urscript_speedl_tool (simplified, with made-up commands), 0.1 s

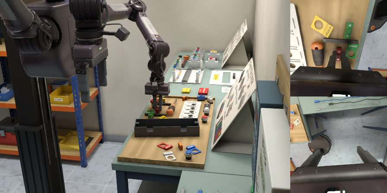R -140 309 882, 0 100 0, -24 0 -97, 110. L 34 676 1627, 0 100 0, -97 0 25, 14. Base. Camera 711, -1 35 94, 100 4 0

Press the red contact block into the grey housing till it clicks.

right: speedl(in_tool([0.000, 0.000, 0.000, 0.00, 0.00, 0.00]), a=5)
right: rq_move(0)
left: speedl(in_tool([0.000, 0.000, -0.090, 0.00, 0.00, 0.00]), a=5)
left: rq_move(255)
set_base([0.000, 0.000, 0.00])
